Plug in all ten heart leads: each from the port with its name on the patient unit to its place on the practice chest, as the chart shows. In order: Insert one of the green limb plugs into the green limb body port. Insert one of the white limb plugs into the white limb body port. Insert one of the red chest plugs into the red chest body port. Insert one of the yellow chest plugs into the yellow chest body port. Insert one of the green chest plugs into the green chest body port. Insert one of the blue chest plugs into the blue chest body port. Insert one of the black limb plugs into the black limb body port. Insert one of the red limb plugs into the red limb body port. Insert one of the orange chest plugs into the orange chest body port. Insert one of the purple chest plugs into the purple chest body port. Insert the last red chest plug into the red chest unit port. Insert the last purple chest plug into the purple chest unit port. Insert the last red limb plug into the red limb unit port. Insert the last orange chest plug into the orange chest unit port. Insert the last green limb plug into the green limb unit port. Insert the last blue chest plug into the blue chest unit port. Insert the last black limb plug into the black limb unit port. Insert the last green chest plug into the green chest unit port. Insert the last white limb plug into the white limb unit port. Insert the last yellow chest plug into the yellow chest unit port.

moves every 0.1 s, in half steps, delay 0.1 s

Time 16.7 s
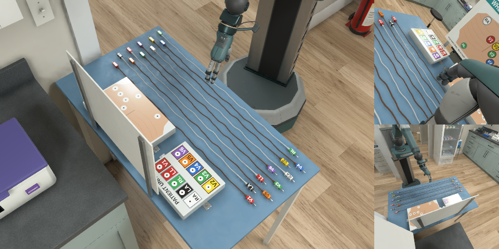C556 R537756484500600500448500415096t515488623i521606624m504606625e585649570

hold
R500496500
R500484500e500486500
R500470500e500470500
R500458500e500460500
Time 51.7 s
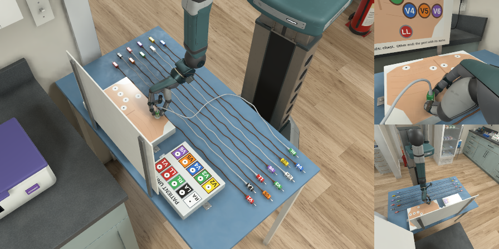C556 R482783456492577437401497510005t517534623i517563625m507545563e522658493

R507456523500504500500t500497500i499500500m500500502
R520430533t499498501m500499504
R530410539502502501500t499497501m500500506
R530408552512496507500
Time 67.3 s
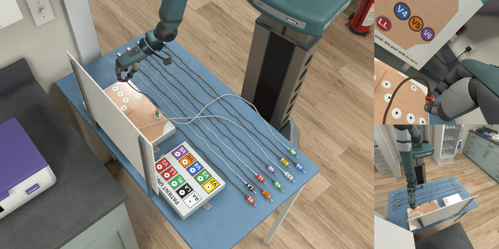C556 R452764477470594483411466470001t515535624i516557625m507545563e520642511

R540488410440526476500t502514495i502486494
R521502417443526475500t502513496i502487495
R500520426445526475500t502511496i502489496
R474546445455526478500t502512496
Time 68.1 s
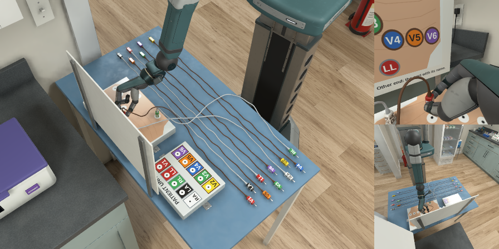C556 R453775449481573434402491517002t516535624i517558626m506545563e519659498

R500508504t502510497i501489496
Rt502506498i500494498
Rt502504499i500496499m500500502
Rt501504499i500496499m500499503
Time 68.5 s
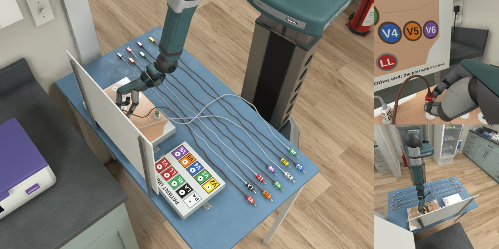C556 R453777449481573434402490517002t516534624i516558626m507545563e518662497

Rm500499503
Rm500499503
R500502500501500503500
R500508500500498504500
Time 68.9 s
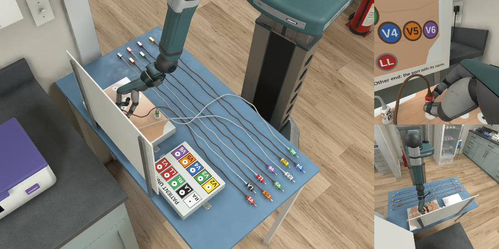C556 R453777449481573434402490517002t516534624i516558626m507544566e518662497

R500510500499498506500
R500512500
R500510500t501507498i501494498m500500501
R502510501500500500500t501513496i502488496
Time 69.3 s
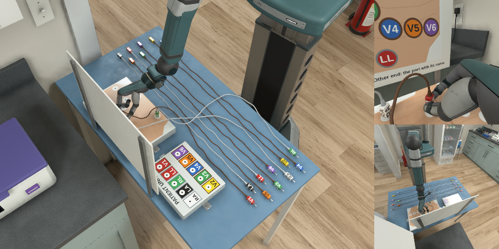C556 R452780449479572434402487516002t516534624i516558626m507544567e518665497

R502510501t502519494i503482493m500501499
R502512501t502521492i504480491m500500497
R502514501t502525489i505474487
R503514499t502528487i504470485m500500497
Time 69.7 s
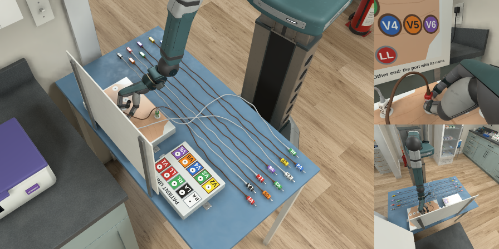C556 R453782450479572433402487516000t518536624i522557626m507544565e518667497

R501514498t502532484i500467481m500501498
R500518500t504534482i506464479
R502520501t504536480i508462477m500501499
R503520499t503535481
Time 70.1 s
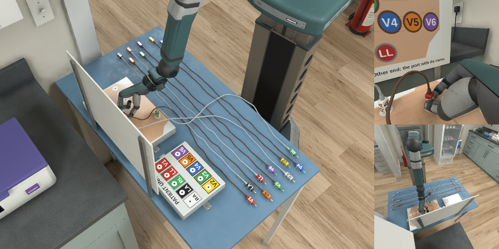C556 R453783450479571433402486517000t520538623i516558625m507545563e517669497

R503518499i508463478
R503516499
hold
hold
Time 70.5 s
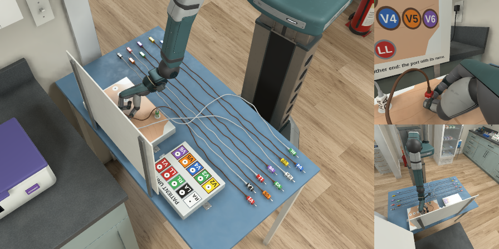C556 R453784450478571433402486517000t520538623i516558625m507545563e517670497

R501506498t499518492i504479491
R502500497t500501500i500499500
R502500497t500498500i500502500
R501500498t501496500i500504500
Rt499494500i500504499m500500502
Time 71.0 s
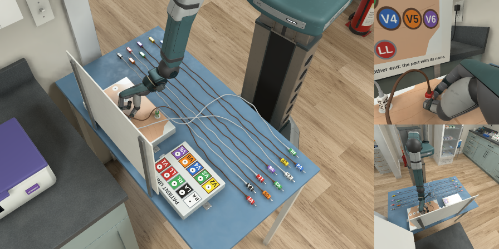C556 R453784450479572433402487516002t520536624i515560626m507545563e517669497

R502494501t497494500i500504499m500498506
R506476513t496496501m500499504
R513456526500504500500i500501500m500499507
R528428535t498499501
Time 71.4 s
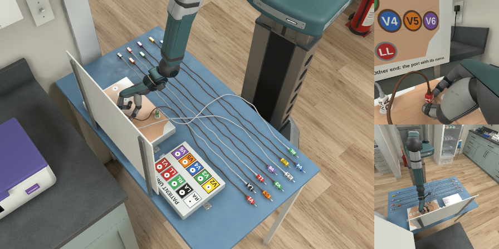C556 R454780451479572434402487517010t517530624i516565625m507544567e518663498

R543410542502502501500m500500505
R542412562513498505500t499500500m500500503
R535428583526494511500t499499500i499500500
R521454603539492516500m499500502
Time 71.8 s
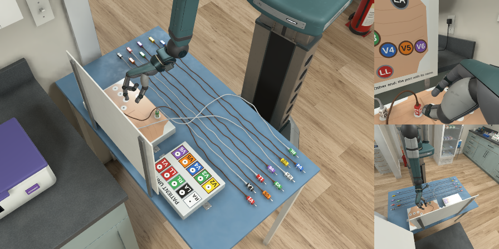C556 R461764461476574437403484517010t516529625i516565625m507544572e521647503

R510480617551488521500
R505498621558486520500
R506508624562486518500
R511512623563484516500
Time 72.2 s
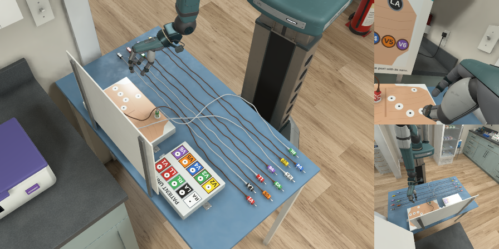C556 R464759487469588463406467501011t515528625i515565625m506543574e522637514

R518514622564484514500
R526516622565482513500
R531518621567482509500
R538520617569482506500
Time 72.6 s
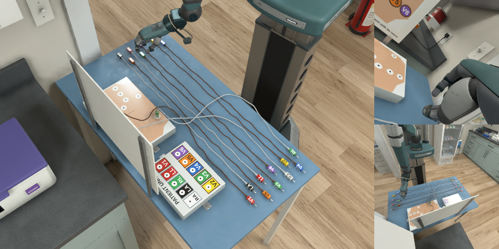C556 R468762514460592503412463471011t515528625i515565625m506543574e520636526

R540526614568480503500
R534542608569480501500
R526560601566480499500
R505580582553484497500
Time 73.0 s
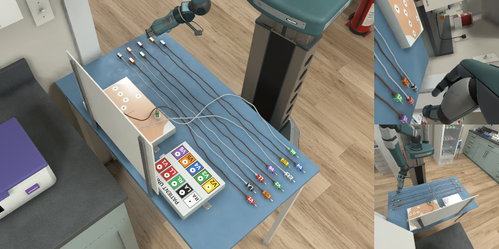C556 R476769543453576545420486441011t515528625i515565625m506543574e514645540

R484592563540488496500
R479580543527492497500
R484556528517494499500
R492528514
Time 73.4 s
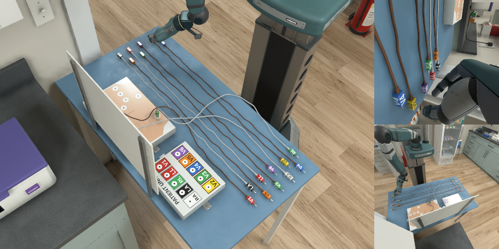C556 R473785555450564559425503434011t515528625i515565625m506543574e508660546

hold
R500502500500500500500
hold
Rt500502500i500499500
